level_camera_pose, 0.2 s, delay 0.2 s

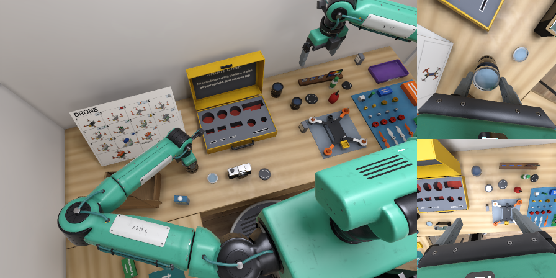R 333 724 627, 0 100 0, 94 0 35, 110. L -162 990 344, 0 100 1, 55 1 -84, 58. Base. Camera 1097, -7 91 40, 100 8 0
R583681407500600500594500535110 L459747336500600501555501416058 B500500500

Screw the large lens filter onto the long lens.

L460747336500600501554501416048
